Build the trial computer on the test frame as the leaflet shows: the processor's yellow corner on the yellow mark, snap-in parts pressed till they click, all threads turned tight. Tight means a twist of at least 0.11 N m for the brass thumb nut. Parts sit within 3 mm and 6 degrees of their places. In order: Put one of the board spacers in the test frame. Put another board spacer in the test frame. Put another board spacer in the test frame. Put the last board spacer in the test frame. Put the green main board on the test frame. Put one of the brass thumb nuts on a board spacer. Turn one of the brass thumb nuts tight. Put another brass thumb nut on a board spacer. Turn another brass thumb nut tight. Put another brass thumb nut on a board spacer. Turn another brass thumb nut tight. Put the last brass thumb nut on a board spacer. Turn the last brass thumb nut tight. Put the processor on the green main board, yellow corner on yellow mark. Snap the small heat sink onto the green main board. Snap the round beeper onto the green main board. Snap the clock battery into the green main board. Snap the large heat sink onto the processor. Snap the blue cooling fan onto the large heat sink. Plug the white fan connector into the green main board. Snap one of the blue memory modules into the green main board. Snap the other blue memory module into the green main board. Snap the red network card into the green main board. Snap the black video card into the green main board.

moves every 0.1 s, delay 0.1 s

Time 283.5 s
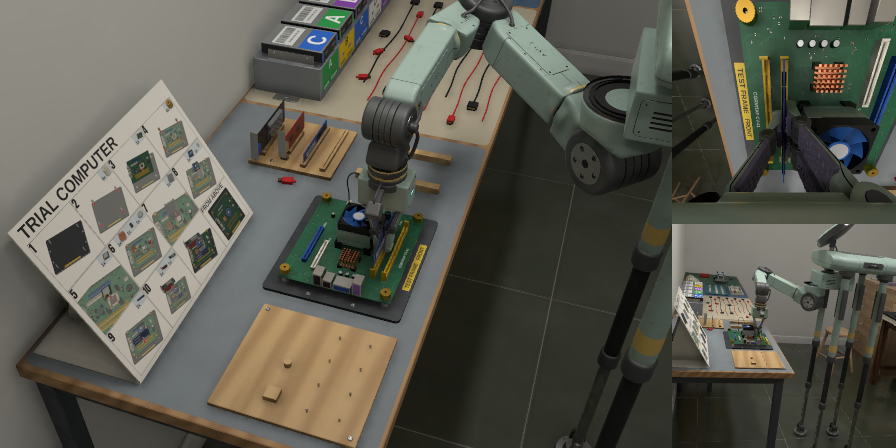C541 R518722497500600500406500534001e563656575

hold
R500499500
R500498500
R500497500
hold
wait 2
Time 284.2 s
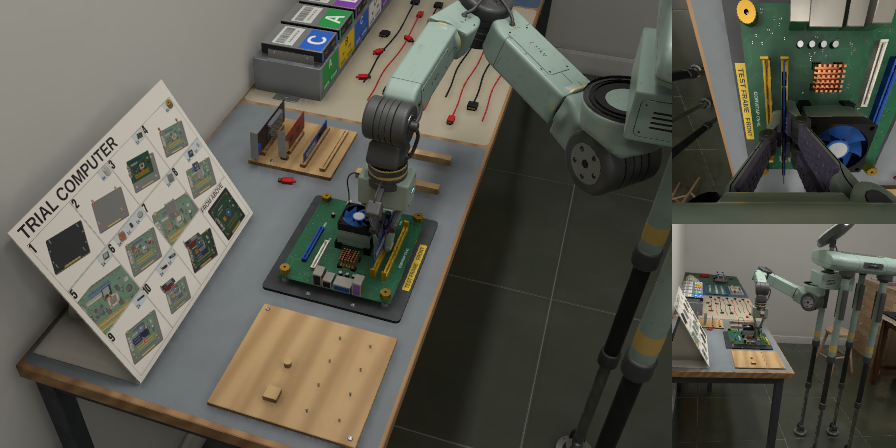C541 R518721497500600500406500534001e563655575

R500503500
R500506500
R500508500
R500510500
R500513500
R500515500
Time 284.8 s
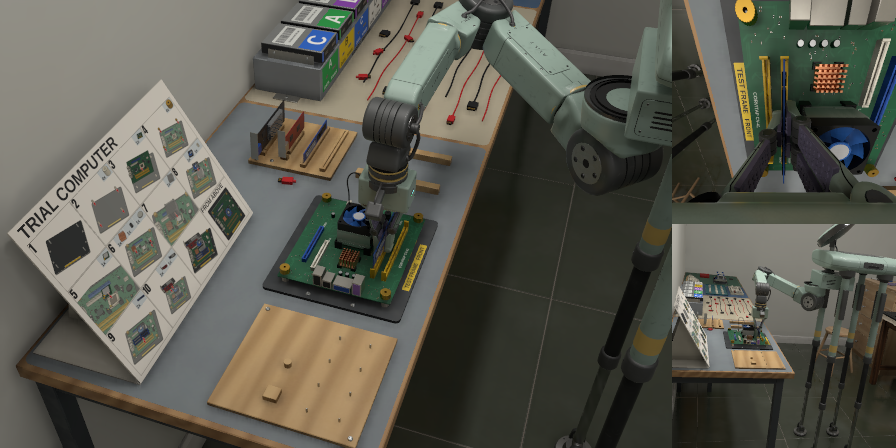C541 R518722497500600500406499534001e563655575

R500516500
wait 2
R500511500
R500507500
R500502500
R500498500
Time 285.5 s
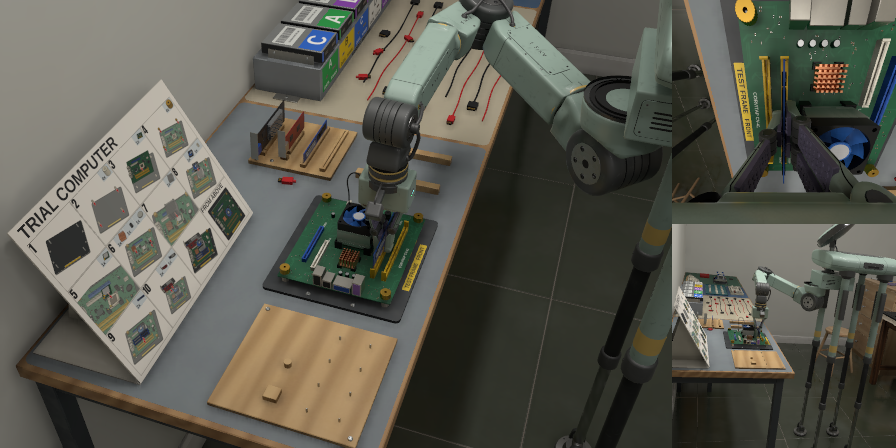C541 R518722497500600500406500534001e563655575

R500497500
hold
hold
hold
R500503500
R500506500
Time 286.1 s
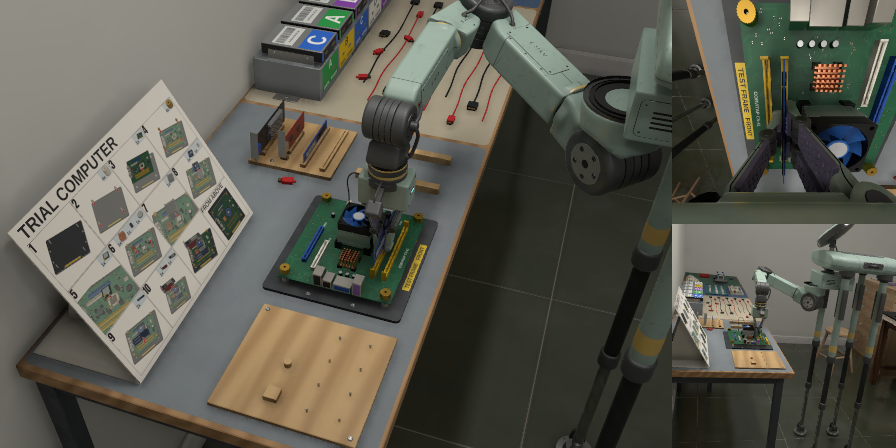C541 R518721497500600500406500534001e563655575

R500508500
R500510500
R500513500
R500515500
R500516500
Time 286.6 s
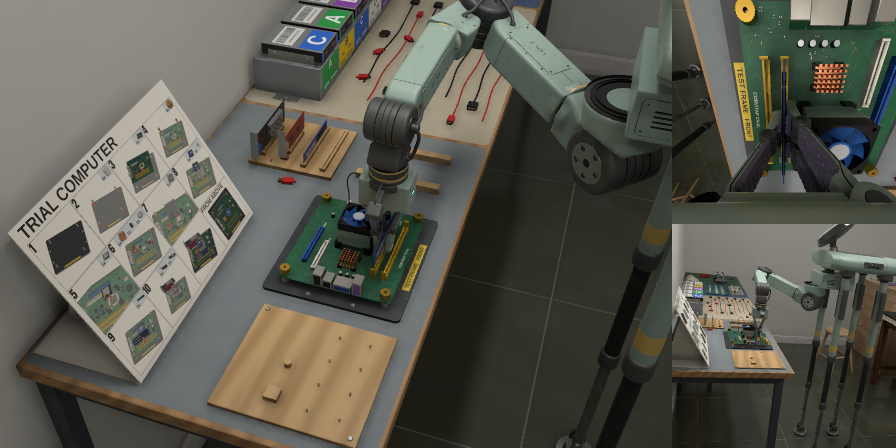C541 R518722497499600500406499534001e563655575

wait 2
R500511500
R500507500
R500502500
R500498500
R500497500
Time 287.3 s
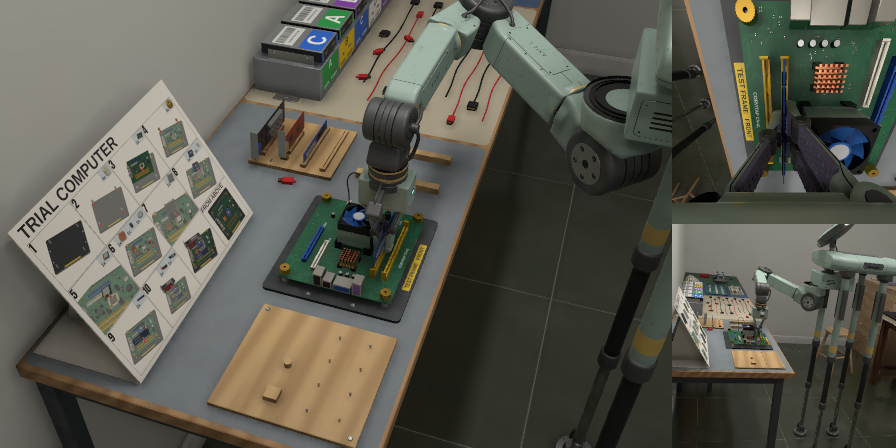C541 R518722497500600500406500534001e563655575

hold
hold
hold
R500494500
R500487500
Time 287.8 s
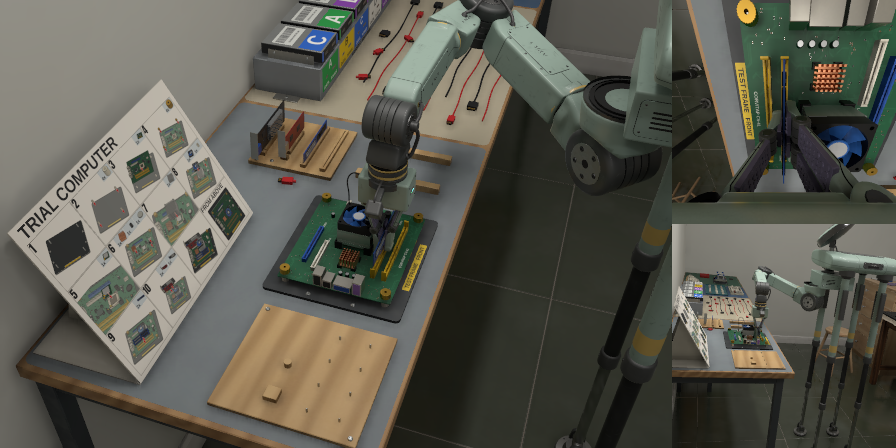C541 R518721497500600500406500534001e563655575

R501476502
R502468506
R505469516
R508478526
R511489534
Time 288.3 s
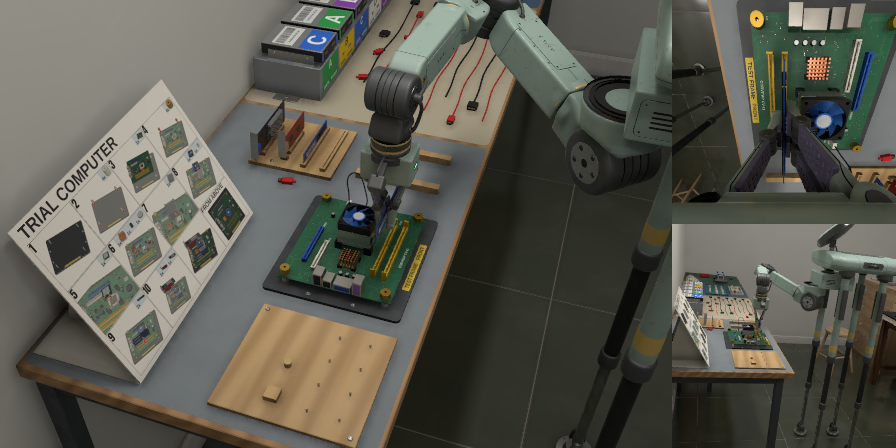C541 R520708502500600500406500534001e571650578

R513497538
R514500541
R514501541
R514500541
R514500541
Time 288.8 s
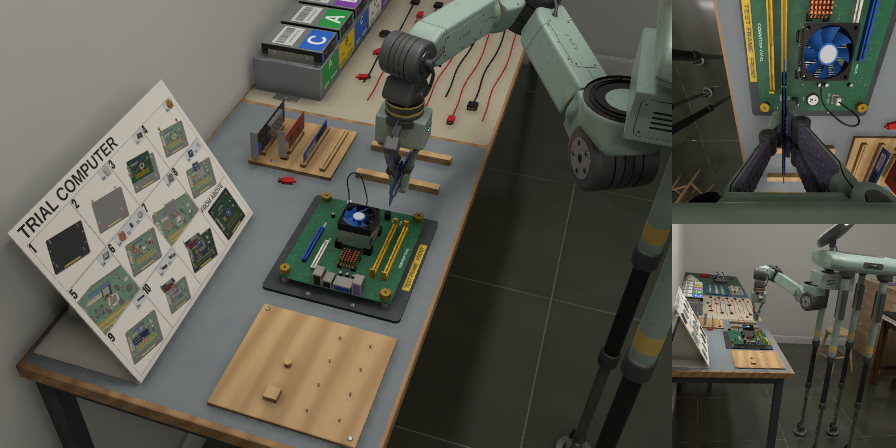C541 R527706522500600500406500534001e592655586

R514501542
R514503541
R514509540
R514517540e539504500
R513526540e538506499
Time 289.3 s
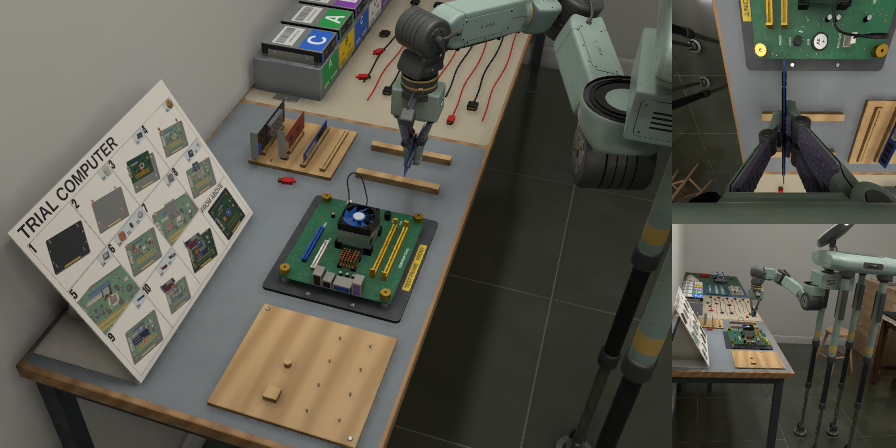C541 R535709544500600500406500534001e614662589

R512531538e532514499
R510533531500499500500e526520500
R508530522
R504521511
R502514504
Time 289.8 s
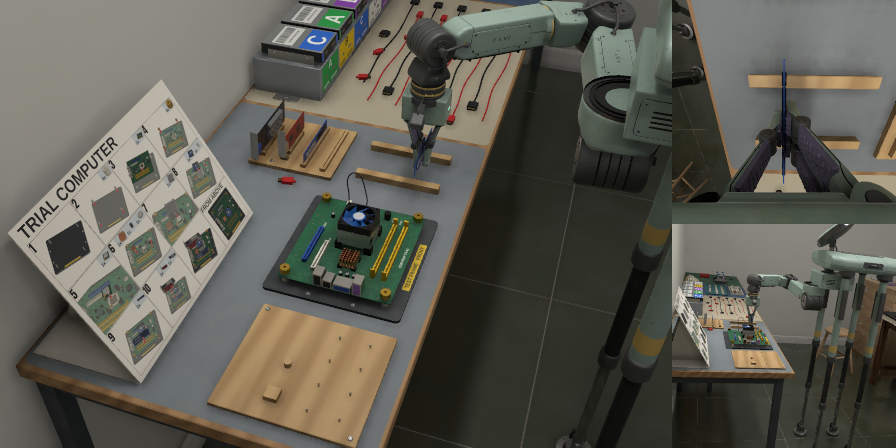C541 R540724560500600500406500533001e626670588

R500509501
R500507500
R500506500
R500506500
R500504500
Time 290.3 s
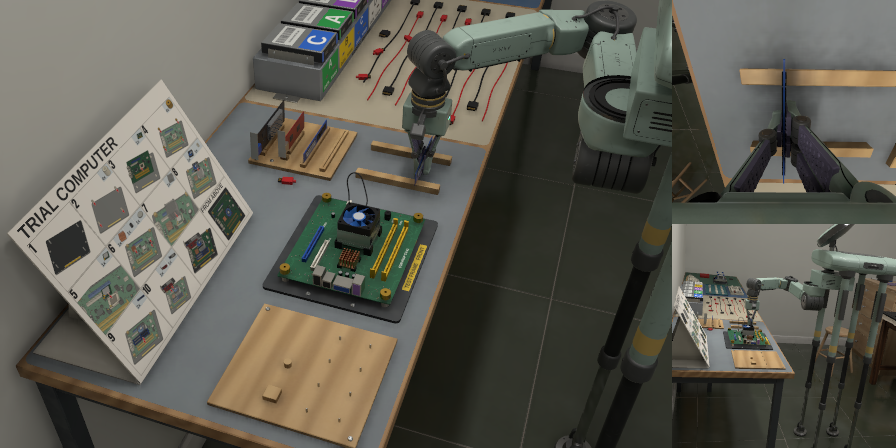C541 R540729560500600500406500533001e626672589

hold
hold
R500501500501500500510
R500501500501500500503
hold
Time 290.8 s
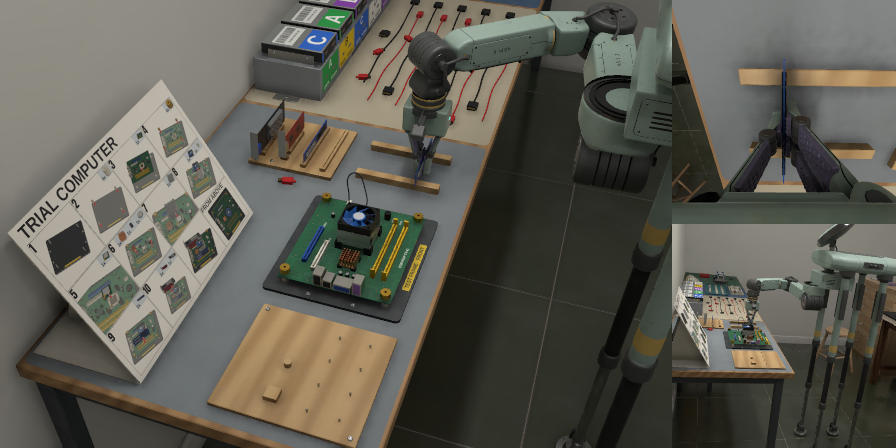C541 R540729560500600500406500533008e626672589

R500498499
R500495500
R500492500
R500487500
R500485500
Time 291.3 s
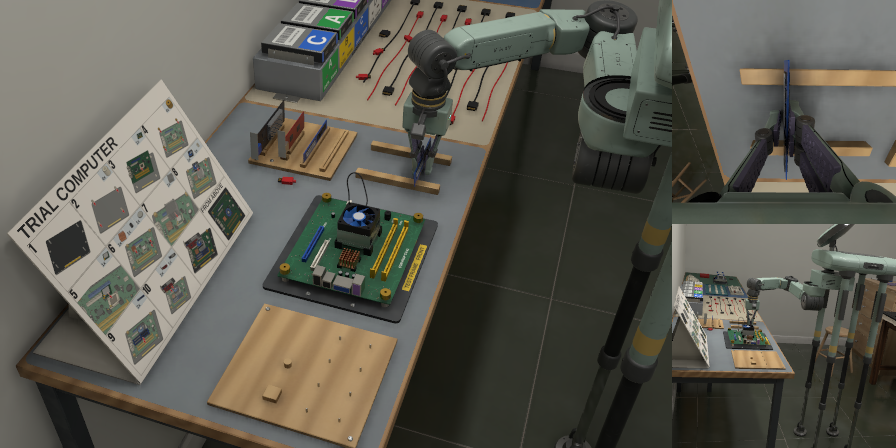C541 R540727560500600500406500533008e626670588

R499486500
R500489500
R500494500
hold
hold
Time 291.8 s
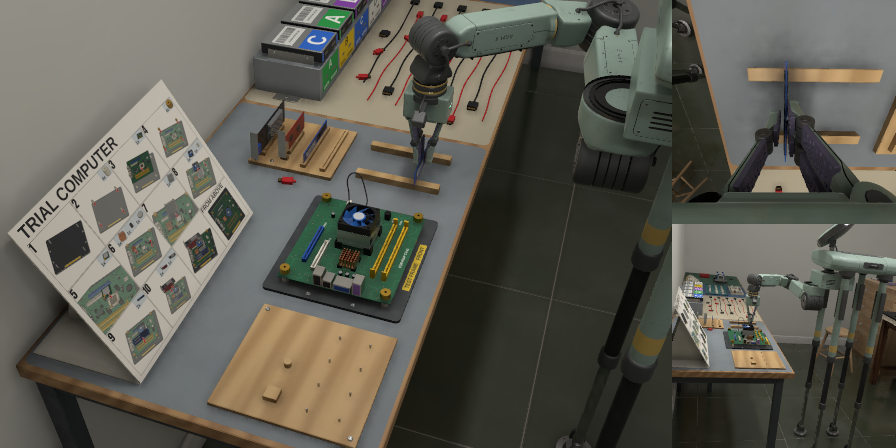C541 R540721560500600501406500533008e626667588

R500500500500500500492
R500500500
hold
hold
hold
hold
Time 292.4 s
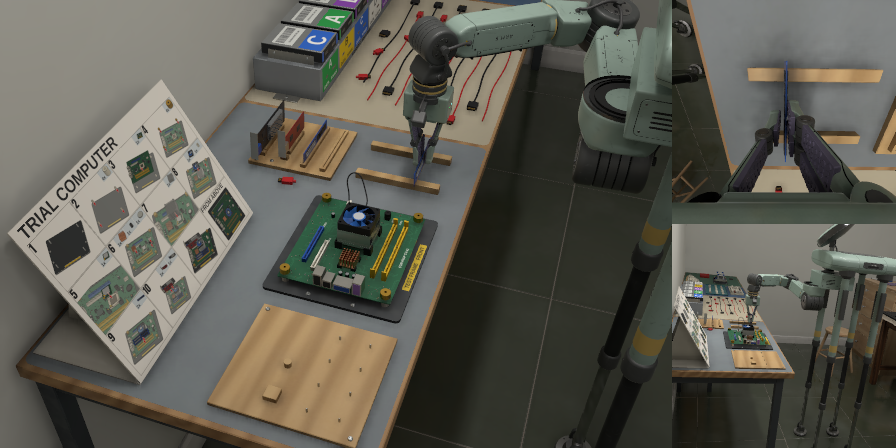C541 R540721560500600501406500533008e626667588

hold
hold
hold
hold
hold
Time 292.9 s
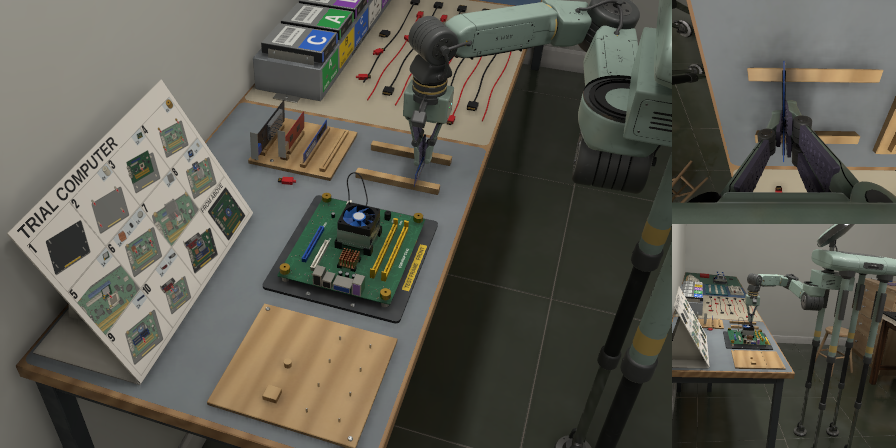C541 R540721560500600501406500533003e626667588

hold
hold
hold
R500493500
R500485499
